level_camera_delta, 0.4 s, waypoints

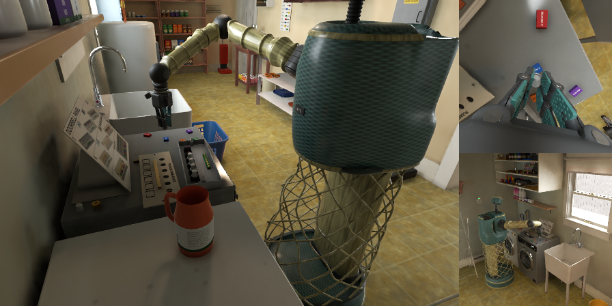R -302 480 1188, -1 100 1, 56 0 83, 15. Base. Camera 573, 0 47 88, 100 -1 0

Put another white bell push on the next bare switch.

R568498411500444499485 B500500500
